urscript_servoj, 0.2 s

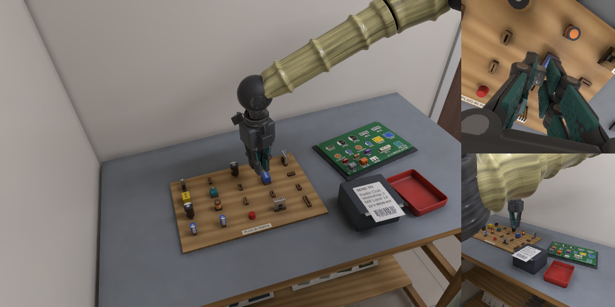R joints 113 33 52 103 -75 -63 67, 745 -130 93, 0 0 -100, -13 -99 0, 13. Torso joints 680. Base. Camera 170 311 766, 65 -40 -65, -59 -80 -9
servoj([1.9764, 0.5778, 0.9086, 1.7908, -1.3078, -1.0977, 1.1695])
rq_move(224)
set_torso([0.680])
set_base([0.000, 0.000, 0.0000])

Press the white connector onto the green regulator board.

servoj([1.9979, 0.7090, 0.8992, 1.8774, -1.3564, -1.1330, 0.8566])
rq_move(239)
set_base([0.000, 0.000, 0.0007])
